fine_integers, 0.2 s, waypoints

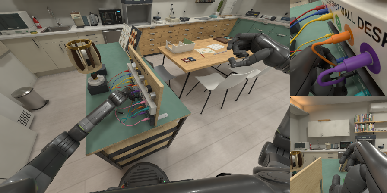R 388 -334 451, 38 79 -48, 79 -1 62, 15, tips 17 26 107, 17 68 108, 6 44 74, -10 40 66, -22 39 60. L 566 27 76, 22 -43 -88, -96 -24 -12, 10, tips 17 -29 106, 18 -65 107, 6 -44 74, -10 -40 66, -22 -39 60. Base. Head -6 47. Camera 72 -11 605, 68 -7 -73, -10 -100 0
38768,-33365,45063,-14952,-20873,-14970,1526,1732,2581,10661,1704,6850,10770,647,4363,7379,-997,4039,6572,-2153,3869,5974,56630,2721,7634,22221,-17977,6710,983,1740,-2932,10612,1785,-6458,10734,633,-4372,7398,-978,-4020,6591,-2157,-3922,5965,0,0,0,-981,8205

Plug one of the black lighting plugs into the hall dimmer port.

38756,-33329,45082,-14951,-20896,-14975,1535,1738,2574,10662,1732,6906,10744,648,4379,7342,-998,4040,6577,-2132,3871,5983,55482,6700,10637,20916,-18825,6237,1030,1749,-2907,10616,1785,-6439,10733,627,-4402,7350,-982,-3991,6592,-2137,-3924,5969,0,-17,-1,-977,8205
